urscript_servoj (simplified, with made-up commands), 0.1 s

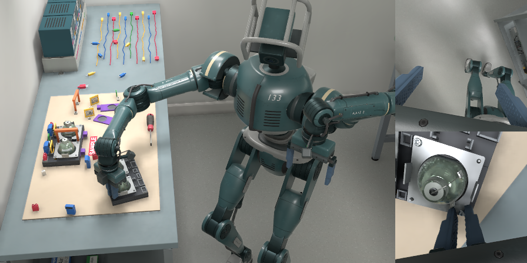R joints 78 39 -75 67 -102 93 -149, 576 -289 49, 0 0 -100, 7 100 0, 12. L joints -13 128 36 105 131 -96 33, 365 316 323, 0 0 -100, 0 -100 0, 110. Torso joints 368. Base. Camera 1443 740 1339, -63 -48 -61, -60 80 -1
right: servoj([1.3630, 0.6734, -1.3148, 1.1704, -1.7732, 1.6231, -2.6017])
right: rq_move(226)
left: servoj([-0.2198, 2.2314, 0.6239, 1.8272, 2.2816, -1.6828, 0.5842])
left: rq_move(0)
set_torso([0.368])
set_base([0.000, 0.000, 0.0000])

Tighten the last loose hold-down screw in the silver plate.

right: servoj([1.3694, 0.6758, -1.3129, 1.1755, -1.7708, 1.6301, -2.5994])
right: rq_move(254)
left: servoj([-0.2188, 2.2310, 0.6239, 1.8277, 2.2817, -1.6834, 0.5846])
